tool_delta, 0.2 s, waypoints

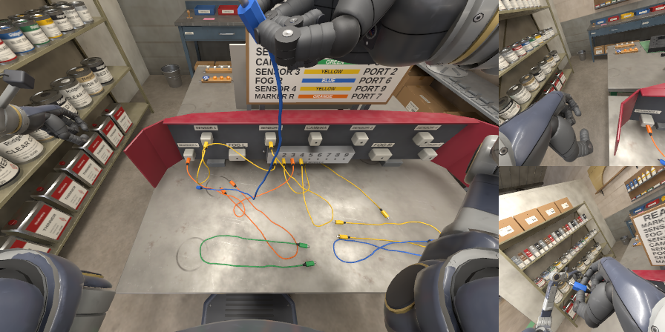R -2 47 165, -91 29 -29, -33 -11 94, 2, tips 19 34 106, 19 57 107, 6 45 62, -10 43 55, -22 42 50. L -447 331 364, 32 93 19, 50 0 -87, 15, tips 18 -26 106, 17 -69 107, 6 -44 74, -10 -41 66, -22 -40 59. Base. Head 0 52. Camera 1435, 0 79 61, 100 0 0

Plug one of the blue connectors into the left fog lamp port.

R500502500501499500498t501509496i502491495m500501499r500500500l501499502 L500499500500500499500t500500500i500499500m500500499r500500499l500500500 B500500500 E499500
